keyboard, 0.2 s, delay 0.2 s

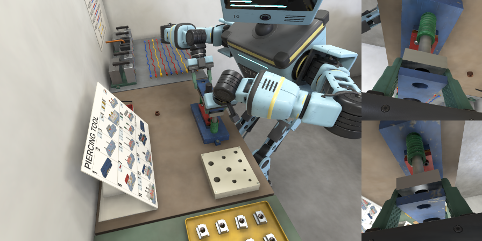R 64 531 833, 11 84 -54, 98 -1 18, 56. L 97 532 659, -10 84 53, -98 0 -19, 56. Camera 681, -5 66 75, 100 7 0

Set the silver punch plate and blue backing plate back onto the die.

R> a1 f16 s1 x10 L> f16 x10
